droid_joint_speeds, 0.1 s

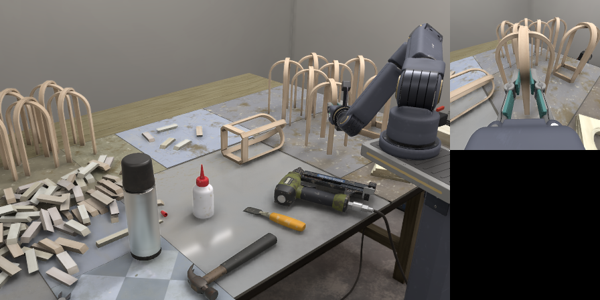R joints 53 79 37 131 -8 -101 140, 552 -162 197, 87 -48 -13, -48 -87 -1, 16. Camera -546 820 736, 80 -42 -44, -47 -88 -1

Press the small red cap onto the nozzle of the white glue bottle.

[-0.01, 0.03, -0.01, -0.02, -0.02, 0.00, 0.00, 1.00]
